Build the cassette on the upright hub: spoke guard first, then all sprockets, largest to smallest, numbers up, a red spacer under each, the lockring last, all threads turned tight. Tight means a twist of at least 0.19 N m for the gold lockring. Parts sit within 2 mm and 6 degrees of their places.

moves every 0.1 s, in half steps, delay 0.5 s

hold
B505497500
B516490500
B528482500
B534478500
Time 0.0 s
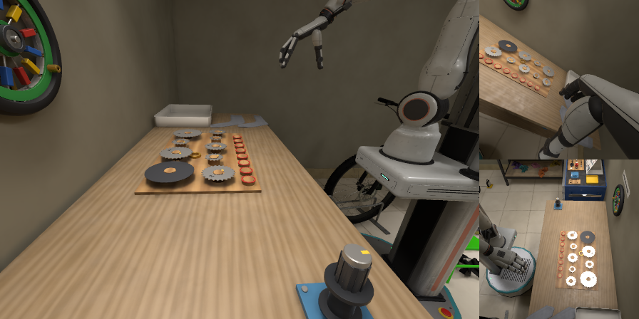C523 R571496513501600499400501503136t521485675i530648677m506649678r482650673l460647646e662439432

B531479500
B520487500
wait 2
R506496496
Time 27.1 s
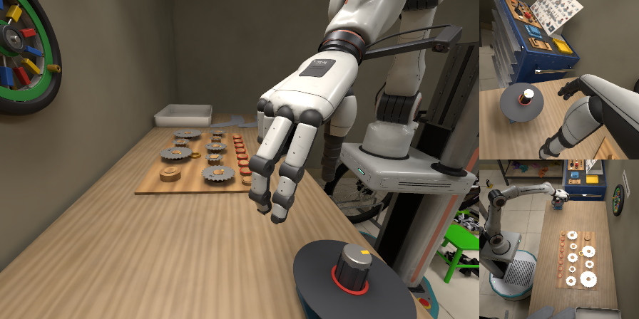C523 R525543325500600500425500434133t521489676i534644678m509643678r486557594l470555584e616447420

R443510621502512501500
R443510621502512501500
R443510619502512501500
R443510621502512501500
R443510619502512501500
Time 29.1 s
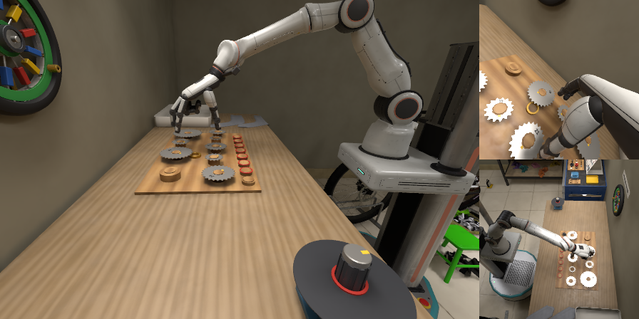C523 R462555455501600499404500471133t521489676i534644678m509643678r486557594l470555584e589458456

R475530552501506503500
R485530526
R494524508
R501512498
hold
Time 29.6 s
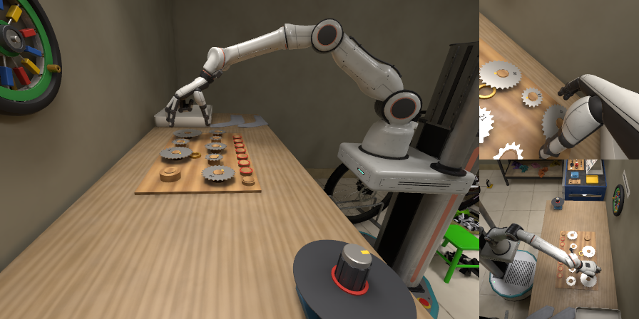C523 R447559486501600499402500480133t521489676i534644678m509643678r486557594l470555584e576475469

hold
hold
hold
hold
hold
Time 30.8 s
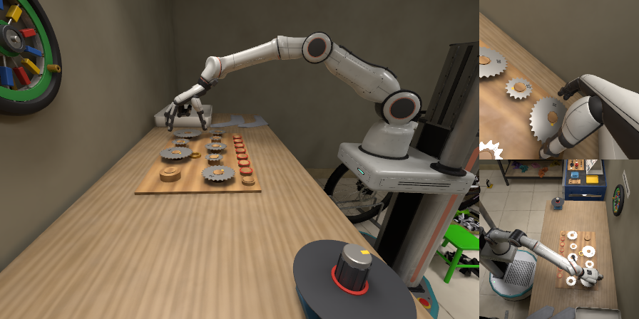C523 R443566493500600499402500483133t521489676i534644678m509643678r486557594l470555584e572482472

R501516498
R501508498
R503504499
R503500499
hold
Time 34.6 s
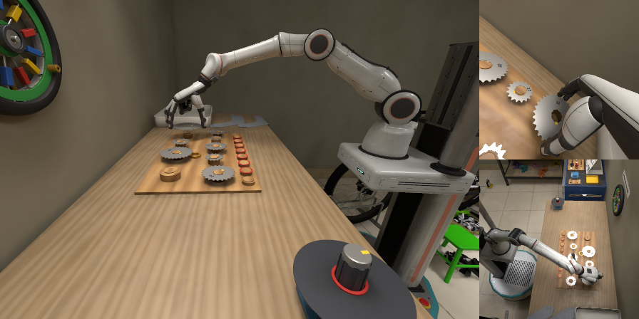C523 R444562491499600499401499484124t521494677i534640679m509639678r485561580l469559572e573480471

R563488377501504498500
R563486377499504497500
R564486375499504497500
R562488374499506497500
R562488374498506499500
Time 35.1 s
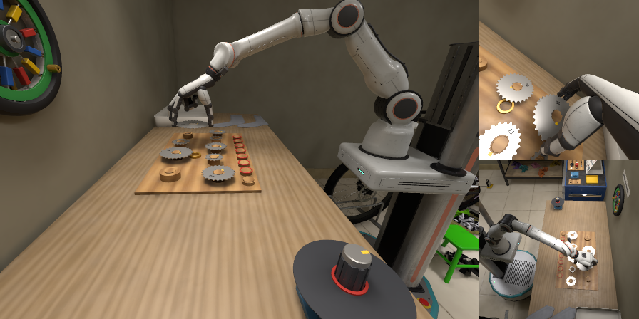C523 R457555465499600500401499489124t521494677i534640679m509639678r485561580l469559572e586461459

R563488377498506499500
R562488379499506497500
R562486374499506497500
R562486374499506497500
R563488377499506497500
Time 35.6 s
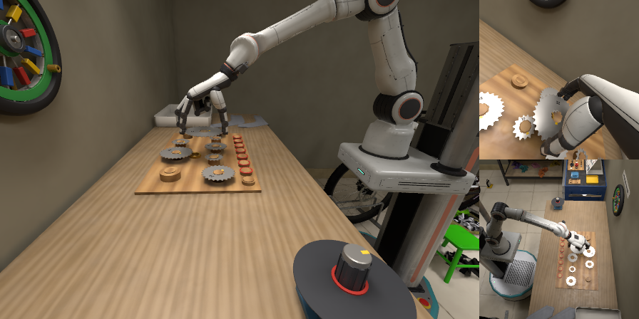C523 R473552430499600500400499495124t521494677i534640679m509639678r485561580l469559572e601450446

R562488379498506499500
R563488377498506499500
R564488380499506497500
R564488380499506497500
R562488379498504499500
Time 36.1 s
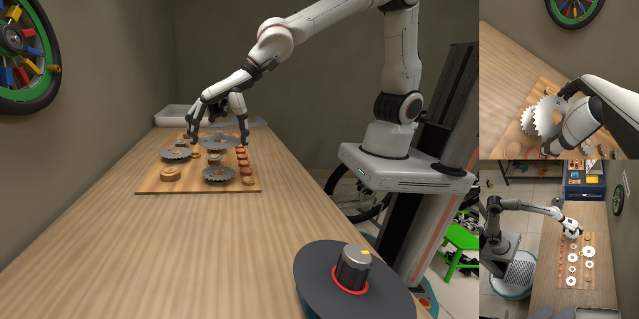C523 R490549397499600501400499501124t521494677i534640679m509639678r485561580l469559572e612445436

R564488375498504499500
R564488380499506497500
R562488379499506497500
R562490379499504497500
R561492381498504499500
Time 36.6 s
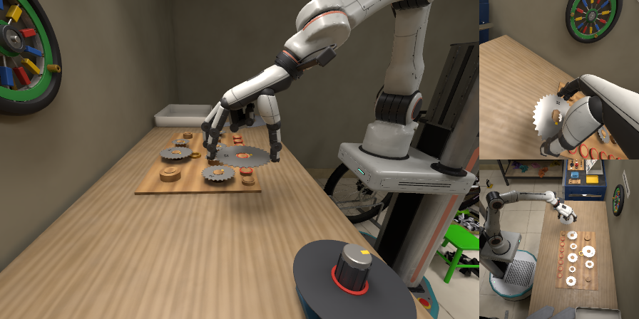C523 R506546363498600501400498507124t521494677i534640679m509639678r485561580l469559572e616446427

R558492388498504499500
R553494397498504499500
R547498410498504499500
R541500422498504499500
R532506442
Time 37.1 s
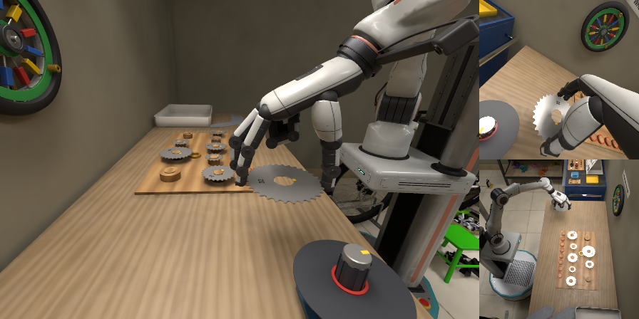C523 R523544329499600501401499513124t521494677i534640679m509639678r485561580l469559572e616451411

R525510457498502499500
R515514474
R507514490
R503508499
hold
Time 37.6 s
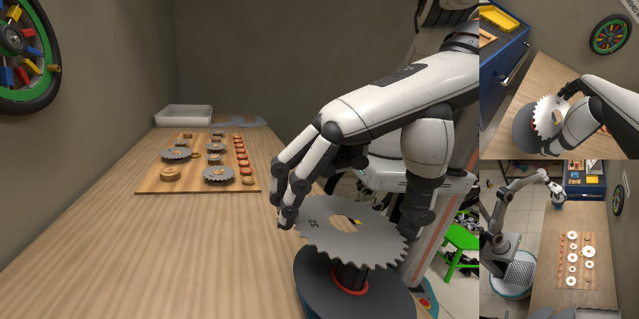C523 R535544303499600501402498517124t521494677i534640679m509639678r485561580l469559572e616462394

hold
hold
hold
Rt501509501m499495500
R500498504
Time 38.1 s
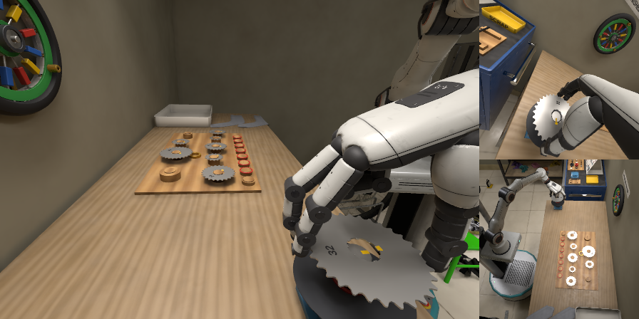C523 R538547298499600501402499518124t521494677i534640679m509639678r485561580l469559572e616467389

hold
hold
R501496503
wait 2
R500500504
R500504504500498500500
R497506505
R498506504
R500506504t499510501m500495500
R500504504
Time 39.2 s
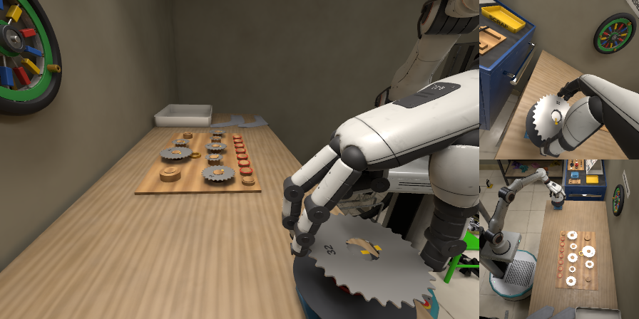C523 R537547298499600501402499518124t522494677i534640679m508639678r485561580l469559572e616467389

hold
hold
hold
R502506501
R502512501
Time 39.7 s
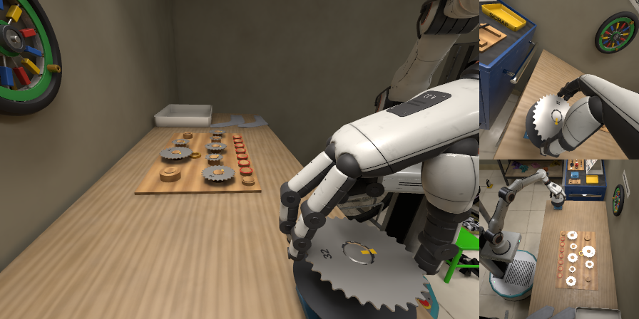C523 R537550299499600501401499517124t522494677i534640679m508639678r485561580l469559572e616466389

R502510501
hold
hold
hold
R501502503
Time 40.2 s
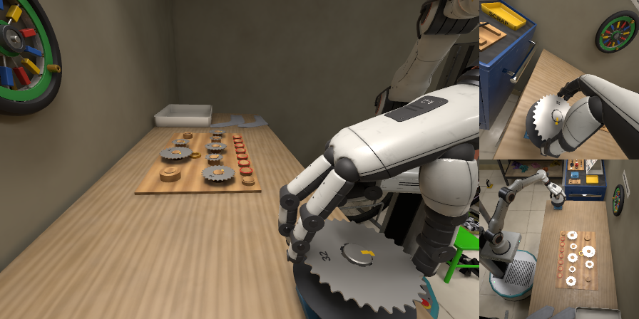C523 R537551299499600501402499517124t521495676i534640679m508639678r485561580l469559572e616467389

R501508503500502500500
R501512503
R501516503t500507501i500497500m500496500
R503516504t500502500i500499500m500499500
R501516503t500499500i500501500m500501500
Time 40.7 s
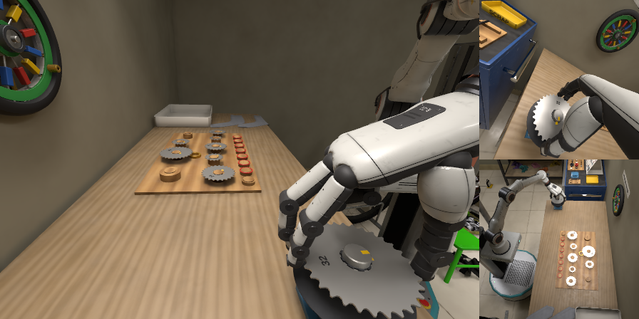C523 R537552299499600501401499517124t521494676i534640679m508639678r485561580l469559572e615467389

R502510501t500499500i500502500m500501500
Rt500498500i500502500m500502500
Rt500495500i500503500m500504500r500499502l500499502
Ri500503500r500500505l500499505
Ri500501500r500498505l500498504
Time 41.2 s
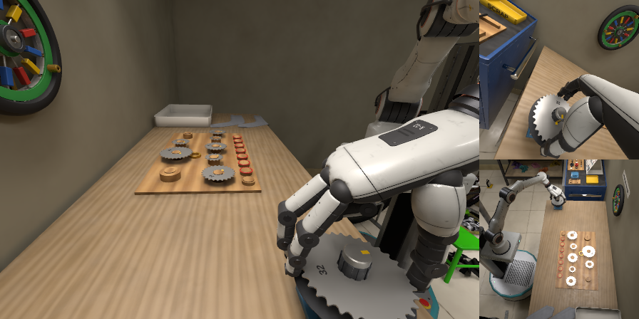C523 R537557299499600501402499518125t521493676i534640678m508640678r485561580l469559572e615468388

R501498503r501496506l501498507
R501496503r500497506
R501488503r500498505l500500504
R501474503t500505501i500499500m500497500r500500506l501499504
R501456503t500511501i500493500m500492500
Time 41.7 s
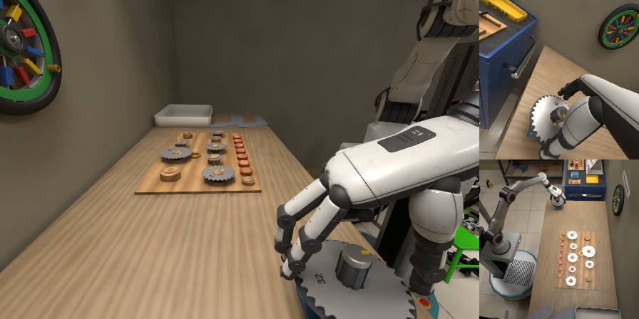C523 R537558299499600501402499518135t521488676i534645678m508644678r485560583l469558576e615468388

R500442504t500513500i500489499m500488500
R496436522t500510500i500490499m501488500
R489442546t500510500i500490500m501488500
R479464576500504500500t500512500i500488500m500488500
R471490603500508500500t500511500i500487500m500488500
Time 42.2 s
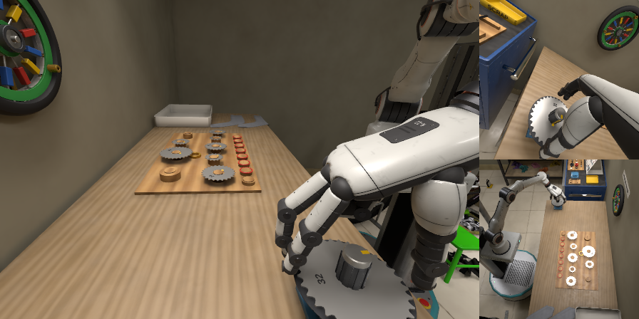C523 R537555299499600501402499518130t521491677i534643679m508642678r486556592l469556583e615468388

R469508616500508500500t500510500i500489500m500488500
R469514616500508500500t500509500i500488500m500488500
R469518616500510500500t500509500i500488500m500488500
R470518614501510498500t500509500i500489500m500495500
R469518616503510499500t500509500i500495500m500495500
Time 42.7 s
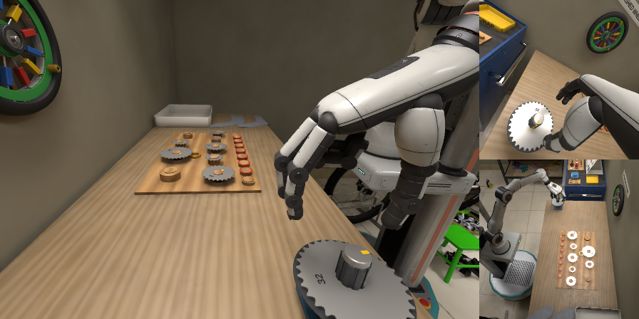C523 R534542311499600501402499520091t521510677i534623678m509622678r486557594l470555585e617460396

R469520616502510501500t500499500i500499500m500498500
R470520614502510501500t500502499i500497499m500494499r500501498l500500499
R469520616502510501500t500503500i500498500m500498500r500501500l501500500
R468518613502510501500t500504500
R470518614502510501500t500501500l500500501
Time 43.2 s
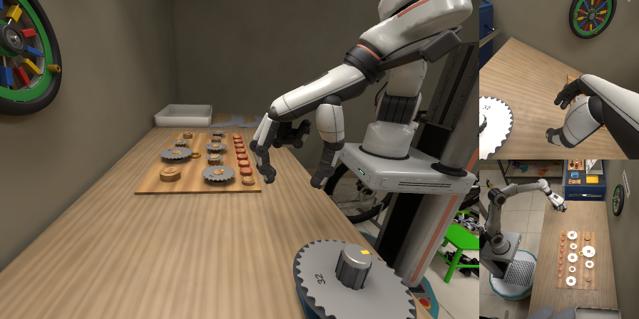C523 R525547342500600500404500528060t521524677i534605678m509607678r486557594l470555585e619449414

R469520616502510501500t500501500m500501500
R471520612502508501500
R473524600502508501500
R477526586502508501500
R483532565502506501500
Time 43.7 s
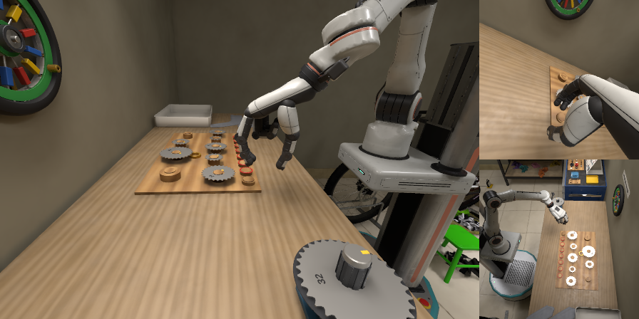C523 R517553373500600500407500536053t521529677i534603678m509602678r486557594l470555584e621444426

R488534543502504501500
R496532522502504501500
R498522508
R502510501
hold
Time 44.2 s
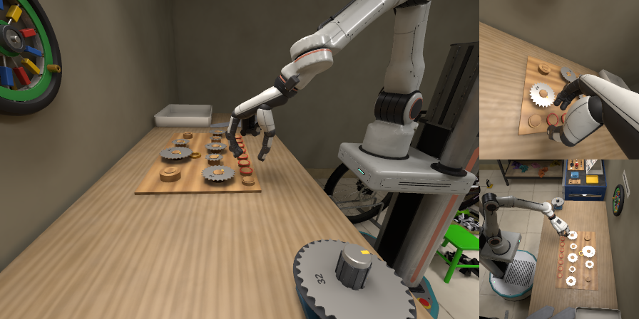C523 R510559400501600500410501543052t522529677i534603678m509603678r486557594l469555585e620443434

hold
hold
R501514503
R501532503
R501536503
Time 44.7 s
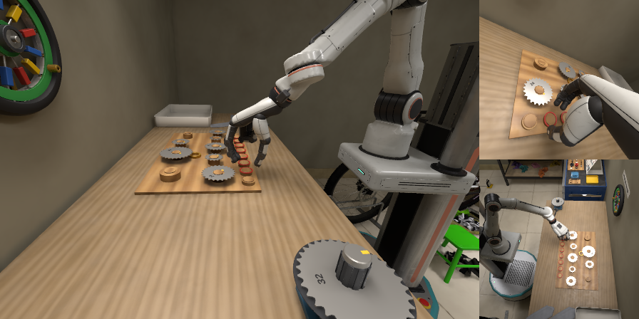C523 R509566404501600500410501545052t522529677i534603678m509603678r486557594l469555585e617444433

R502526501
R502514501
R502506501
hold
hold
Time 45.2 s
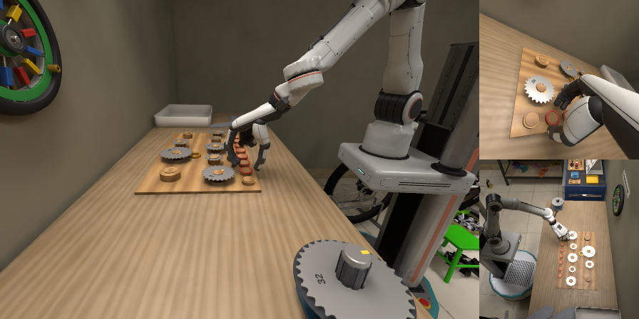C523 R509571405501600500410501545052t522529677i534603678m509603678r486557594l469555585e615445433

hold
Rt500505500i500495500m500495500
hold
Rt500505500i500495500m500495500
Rt500504500i500495500m500495500
Rt500504500i500495500m500495500
Rt500504500i500495500m500495500
